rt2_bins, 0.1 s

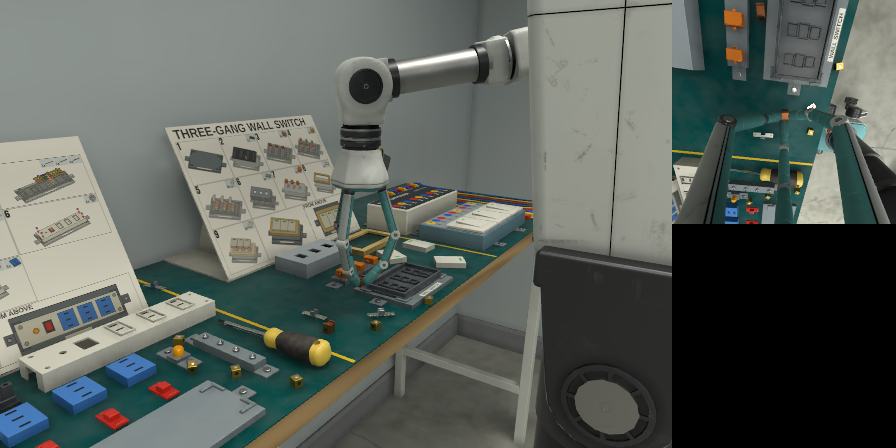R 404 -291 54, 0 0 -100, -92 38 0, 6, tips 0 -9 199, 11 7 199, -5 3 199. Base. Camera -28 354 359, 57 -77 -27, -80 -59 1

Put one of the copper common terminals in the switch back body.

0 126 113 127 128 128 123 255 128 129 128 127 127 128 128 128 128 128 128 128
